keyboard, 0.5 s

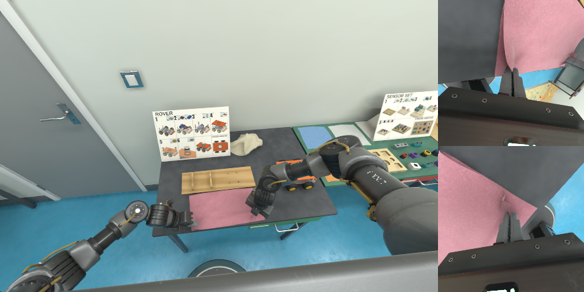R 176 828 278, 0 100 0, 79 0 -62, 2. L -111 821 222, 56 83 8, 82 -56 12, 2. Base. Head -5 50. Camera 1628, 0 77 64, 100 0 0

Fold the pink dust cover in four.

R> d2 s2 z28 L> z16
